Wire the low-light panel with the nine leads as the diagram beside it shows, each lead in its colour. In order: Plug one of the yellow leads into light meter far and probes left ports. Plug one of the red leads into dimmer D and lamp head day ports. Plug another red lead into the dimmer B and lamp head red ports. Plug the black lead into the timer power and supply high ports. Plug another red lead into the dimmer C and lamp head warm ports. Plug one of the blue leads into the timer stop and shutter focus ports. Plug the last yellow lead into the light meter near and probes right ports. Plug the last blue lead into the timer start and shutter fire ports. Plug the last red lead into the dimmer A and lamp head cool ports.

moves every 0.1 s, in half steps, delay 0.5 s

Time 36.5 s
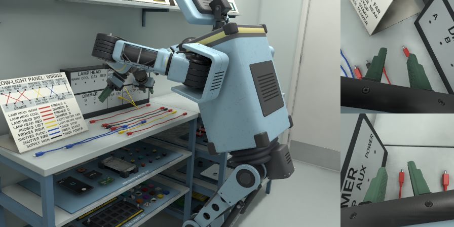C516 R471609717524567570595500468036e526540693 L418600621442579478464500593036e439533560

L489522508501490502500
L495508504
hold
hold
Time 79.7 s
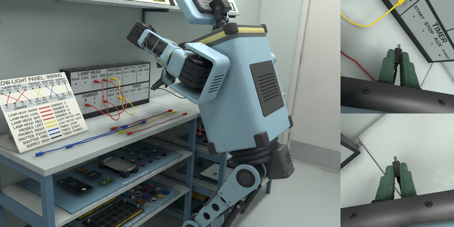C516 R519580730469579553587500550011e611530723 L481589679437564545515453587011e469521603

R483486535501482502500 L491518566516516498500e495560506
R472492526500486500500 L468540551509514499500e488560501
R464492521500490500500 L453548541503512500500
R460494519500492500500 L448552538500510500500
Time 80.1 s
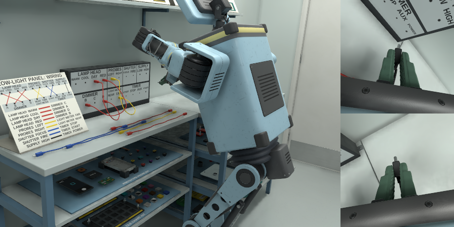C516 R522576742460579546575500566011e621535721 L491586701450553568528435571011e472530608

R460494517500492500500 L447552536500508500500
R461496518500492500500 L449552535500508500500
R464494519501492502500 L451550531500508500500
R469496515501492502500e472484503 L457544526500506500500
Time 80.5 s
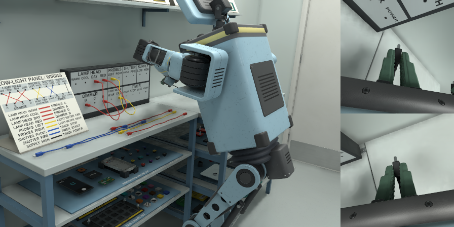C516 R517573750454579541566500575011e618533722 L488591715460547579536429561011e471542609

R479496508e483484500 L470530517500504500500
R488496504500498500500e488494501 L481518509
R497500502
hold
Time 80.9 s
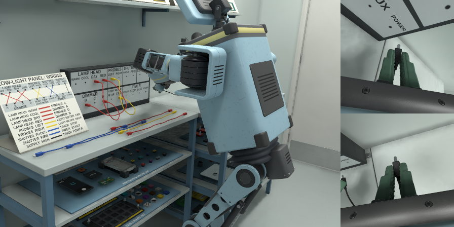C516 R508572754451579538561500579011e610530724 L478601723465547581540429558011e472551610

hold
hold
L498500501
hold
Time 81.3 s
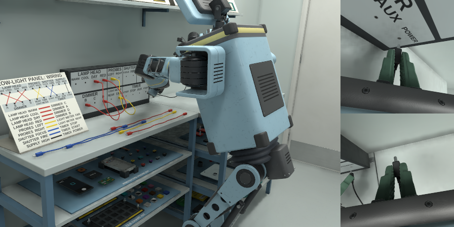C516 R504571756450579536559500581011e607529724 L472607726467547582542429557011e474554611

hold
Le494520492
Le492536489
L500502500e495538489
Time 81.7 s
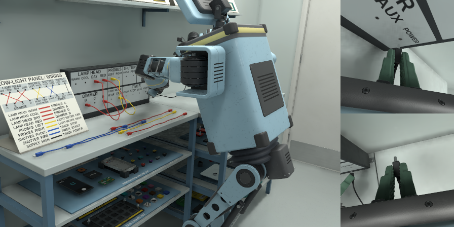C516 R504571756450579536559500581011e607529724 L472607726467547582542429557011e474554611

Le497538490
Le499538488
Le500536490
L498500501
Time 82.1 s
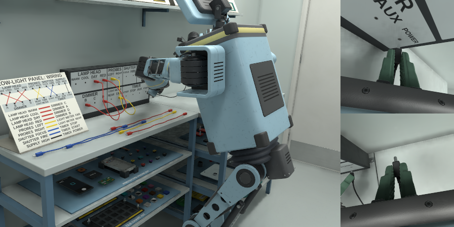C516 R504571756450579536559500581011e607529724 L472607727467547582541429557011e473558610

L495502504
L493500507
L493500507
L493500507
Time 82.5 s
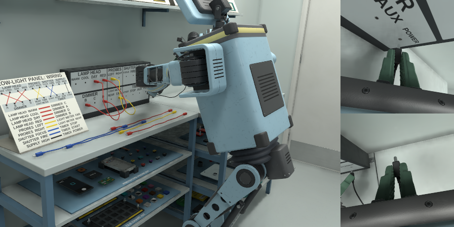C516 R504571756450579536559500581011e607529724 L472607727467547582541429557011e473566608

L491500509
L490500507
L490500507
L487500509
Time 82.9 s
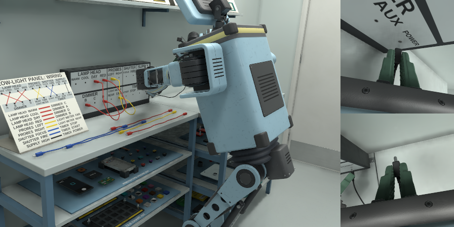C516 R504571756450579536559500581011e607529724 L470607728467547582541429557011e474567608

L485500511
L484500512
L481500514
L479500515
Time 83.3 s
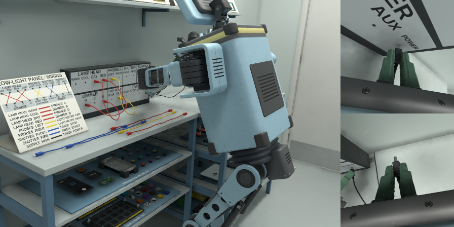C516 R504571756450579536559500581011e607529724 L469607729467547582541429557011e475566609

L481500514e516508505
L477500516
L498504504500500500500
L498502504501500502500
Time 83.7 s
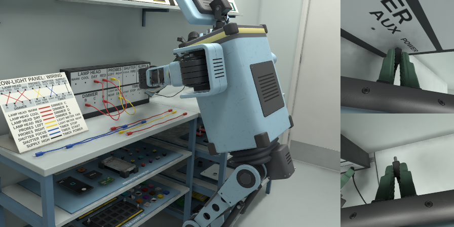C516 R504571755450579536559500581011e607529724 L468607730468548582541429558011e476566610

hold
L496502505
hold
hold
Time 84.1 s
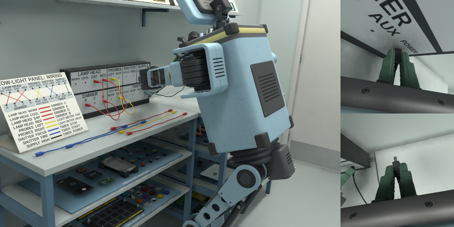C516 R505571756450578536559500581011e607529724 L468607730468549581541430558011e476567610

L496502505503500500500
L497502502
L498502501
hold
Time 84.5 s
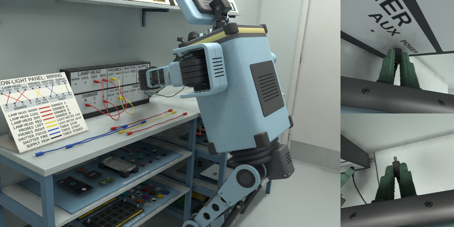C516 R504571756450579536559500581011e607529724 L468607730468548582541430558011e476567609

hold
L500500500
hold
hold
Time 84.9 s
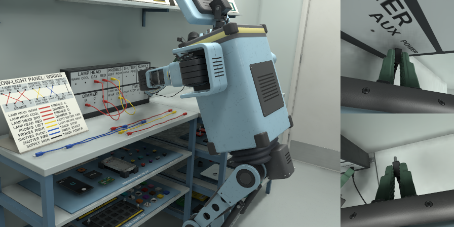C516 R504571756450579536559500581011e607529724 L468607730468547582541429557011e476568609

hold
L500500500500500500510
hold
hold
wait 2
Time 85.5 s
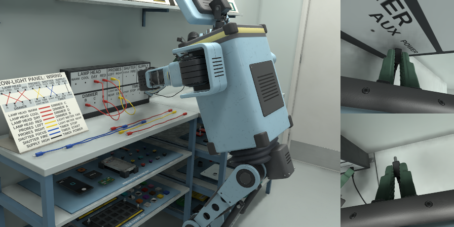C516 R504571756450579536559500581011e607529724 L468607730468547582541429557011e476568609

R492500489 L503498493
R481504474 L505492484
R465506451 L511482467
R451508432 L519474454
R441510419e443476500 L520468446
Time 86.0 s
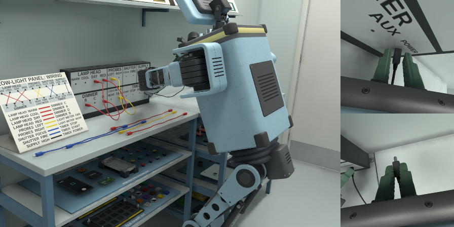C516 R504571756450579536559500581011e607529724 L468607730468547582541429557021e476568609

R438514414e433474497 L520466443
R436514415e426478494 L522466442
R440514420 L521468440498498501500
R445512441500498500500 L507468435496494501500
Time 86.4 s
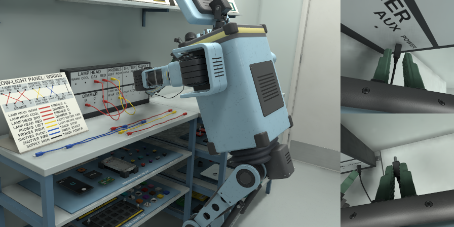C516 R497572746450579536559500581011e601527724 L471603723468547582541429557021e468567604

R451516466 L492470427489490498500
R460516492 L470472421482482499500
R468516511 L452474414477476499500e467458465
R477512516 L445474407474474499500e467454462
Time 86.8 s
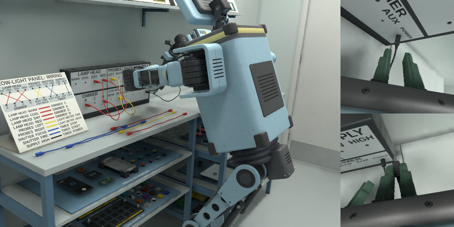C516 R484575728450579537559500581011e585522723 L475596710467547582541429557021e459565596

R485506511 L442474403472472498500
R494504505 L441476402470472497500
L439474403472472498500
L440472403472472498500
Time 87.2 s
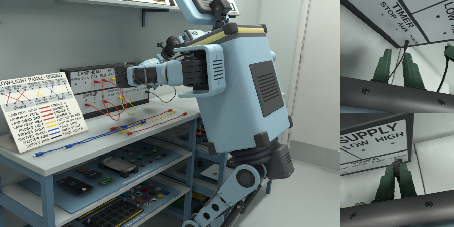C516 R474579725450579536559500581011e575523722 L469590692458556571533436570021e451559587

L441474402472472498500
L443474401472472498500e482462461
L443472401470470497500e485442459
R501500502 L443470401470470497500e490420455
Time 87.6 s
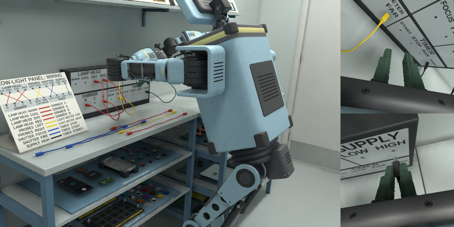C516 R472580726450579536558500581011e574523721 L457584671447569549516452586021e445551579

L446468401472472498500e497410455
L446472401472472498500e501416450
Re502498499 L448468404473472497500e509414454
L456474418476476498500e513428463
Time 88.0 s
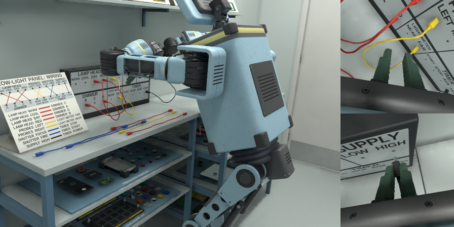C516 R472580726450579536558500581011e574523722 L444578649440577521497471596021e441542569

L466480436482482499500e516440474
L480486462490488500500e511462485
L493492487
hold
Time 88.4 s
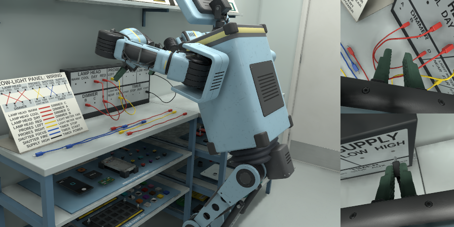C516 R472580726450579536558500581011e574523722 L433573631439579496479489597021e440528561

hold
hold
L500500500
R499500498
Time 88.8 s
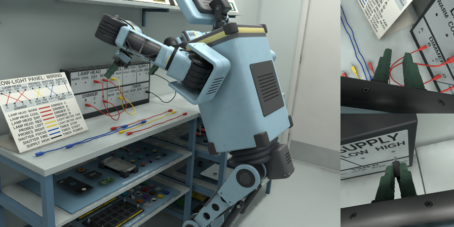C516 R473580726450579536558500581011e574523721 L427569619441578480467500595021e443514555

R496500501
R492500503
R491500504
R489500505
R490500507
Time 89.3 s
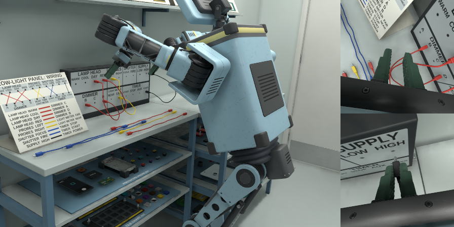C516 R472580726450579536558500581011e574523721 L427569619441578480467500595021e443515555

R492500506
R490498507
R489498508
R487500509
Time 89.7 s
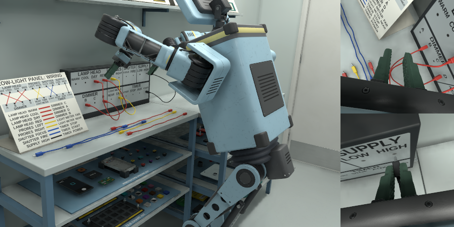C516 R471580727450579536559500581011e572523721 L427569619441578480467500595021e443515555

R485500511
R484500512
R481500514
R481500514
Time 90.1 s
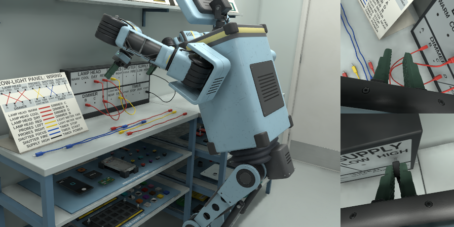C516 R469580728451579536558500581011e570524721 L427569619441578480467500595021e443515555

R479500515
R476500518 L495502504499500498500
R495504504500500500500 L494504505500500500500
R494502505502500503500 L494504505500500500500
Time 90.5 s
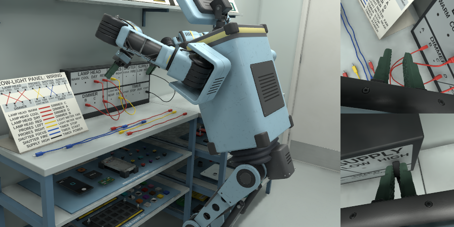C516 R468580729451580536559500581011e569524720 L427569619441578480467500595021e443515555

hold
hold
hold
hold
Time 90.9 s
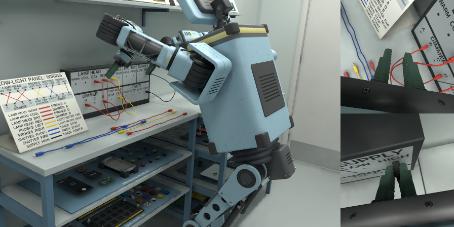C516 R468580729452580535558500581011e569524720 L427569619441578480467499595021e443515555

R497502502500500500500
hold
hold
hold
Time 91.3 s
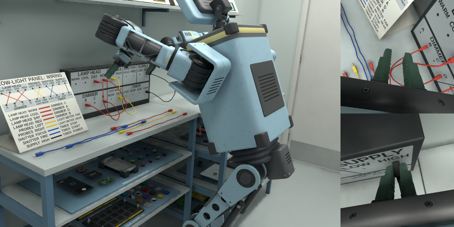C516 R468580729452580536559499581011e569524721 L427569619441578480467500595021e443515555

R498500501
hold
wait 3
R500500500
hold
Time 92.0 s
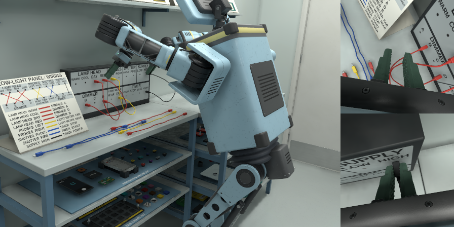C516 R468580729452580536559499581011e569524721 L427569619441578480467500595021e443515555

hold
hold
R500500500500500500510
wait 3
R500498500 L502502499500498500515
R503488498500500503500 L505508494500492500500e504494505
R510476493501500504500 L509514489500486500500e507488510
R521466485501502502500 L516520481500476500500e509484513
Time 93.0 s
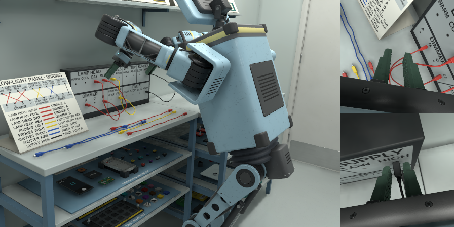C516 R468580729451580536559499581021e569524721 L427569619441578480467500595021e443515555

R531464475501506502515 L521526475500468500500e509490519
R538474467501514502500 L523530474500464500500e507492517
R542492462503524500500 L522532472500462497500e510490520
R543506457506530501500 L523530474500462497500e505496514
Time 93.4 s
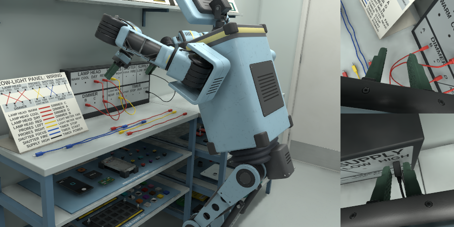C516 R469578729450579536559500581021e571523721 L428570618442578477463500593036e444513556

R545518453507534503500 L523534474500462500500
R546522452507538503500 L521540475500466500500
R548522453504538502500 L516548481499474498500
R548522450504538502500 L509560489499484498500
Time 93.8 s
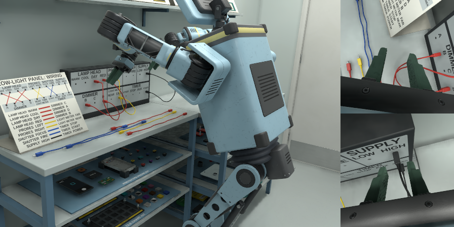C516 R476572723452578541565500576036e575519720 L432576613449578464442500581036e446511560

R548522450506538501500e454490481 L506572495
R548522450507538503500e448490476 L503578498500498500500
R550522449507538503500 L499580498
R551524448504538502500 L500580500
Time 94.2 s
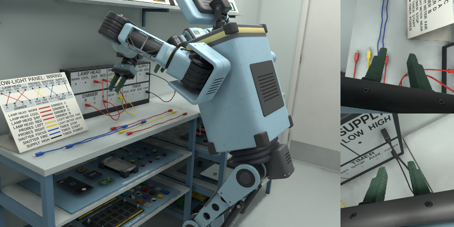C516 R486575712464575556583498556036e570517718 L437584607461579452422500563036e444515562

R548524448504538502500e440490462 L500574500
R548522448506538501500e438466446 L500558500
R548522448506538501500e441466442 L500540500
R545526453504538502500e447474444 L500520500
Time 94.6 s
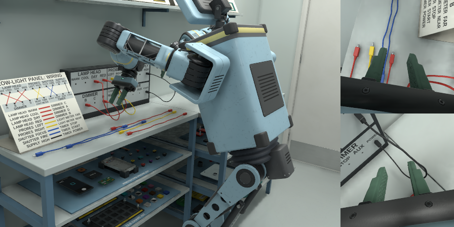C516 R497580702480571567595498530036e559516714 L438600606464579450419500559036e442525566

R534532465504538502500e452496458
R513542483501536502500e458526476
R493554500500534500500e464544491
R477562516500530500500e469554498
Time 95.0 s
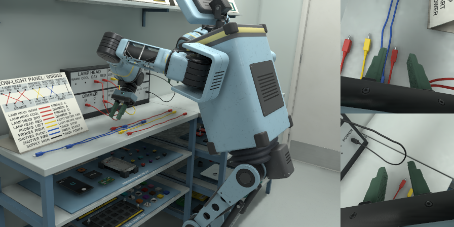C516 R508585691499567574600499502036e547511704 L438615606464579450419501559036e442533569

R469566522500530500500e470552497
R466566525498530501500
R468562523498528501500
R471554521500524500500
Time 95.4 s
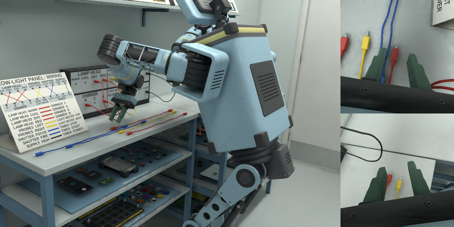C516 R514593685519566573597501475036e537515697 L438616606464579450419500559036e442533569

R477544516500518500500
R485528511500512500500
R494514505
hold
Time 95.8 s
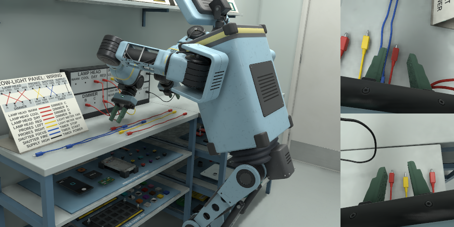C516 R507607689536566567588501452036e531528696 L438616606464579450419500559036e441533569

R500500500500500503500
hold
R500500500500500500500
R500504500500500500487 L499502498500500500487
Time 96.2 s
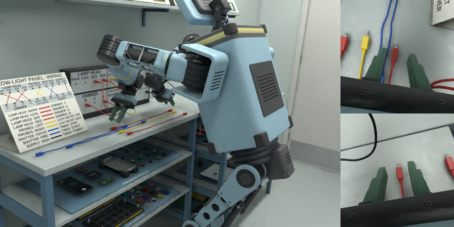C516 R503615693544565561581500441036e528535695 L438616606464579450419500559036e441534569

R502510503 L499508496
R504518505497500500500 L498516494
R505528506497502500500 L495522494
R504530505 L496524495501500502500
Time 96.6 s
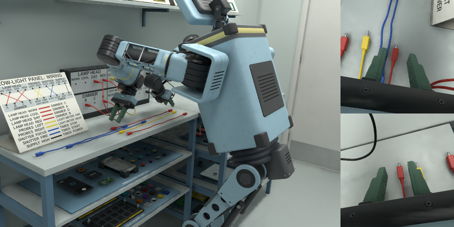C516 R503616693544566561581501441036e529535696 L438616606464579450419500559036e441534569

R501526502 L499524496
R500520500 L500518500
R500512500498500501500 L500512500
R500508500
